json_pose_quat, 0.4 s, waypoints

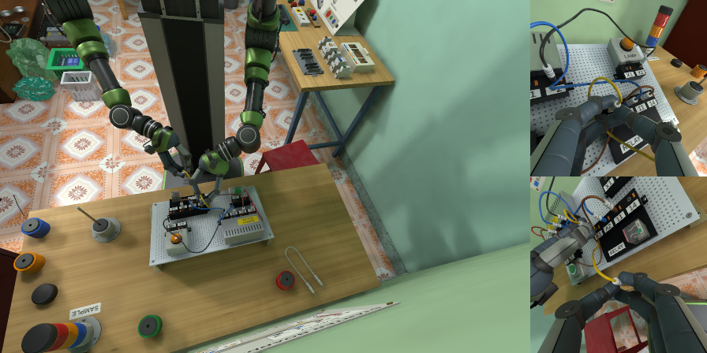R 292 -11 78, 59 48 -65, 3 -82 -57, 0, tips 0 -7 145, 12 8 146, -12 0 143. L 402 45 96, 78 -38 -49, -36 -92 13, 0, tips 0 2 142, 12 -11 147, -12 0 142. Base. Camera 733 119 801, -49 16 -86, 9 99 13
{"right": {"position": [0.292, -0.011, 0.078], "rotation": [0.291, -0.904, 0.080, -0.302], "gripper": 0.000, "thumb": [0.000, -0.007, 0.145], "index": [0.012, 0.008, 0.146], "middle": [-0.012, 0.000, 0.143]}, "left": {"position": [0.402, 0.045, 0.096], "rotation": [0.149, 0.855, -0.127, 0.480], "gripper": 0.000, "thumb": [0.000, 0.002, 0.142], "index": [0.012, -0.011, 0.147], "middle": [-0.012, 0.000, 0.142]}, "base": [0.000, 0.000, 0.000]}

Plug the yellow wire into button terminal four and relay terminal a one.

{"right": {"position": [0.293, -0.011, 0.078], "thumb": [0.000, 0.006, 0.139], "index": [0.012, -0.013, 0.135], "middle": [-0.012, -0.005, 0.140]}, "left": {"position": [0.401, 0.045, 0.086], "rotation": [0.149, 0.857, -0.127, 0.478], "thumb": [0.000, -0.021, 0.126], "index": [0.012, 0.015, 0.133], "middle": [-0.012, 0.013, 0.134]}}
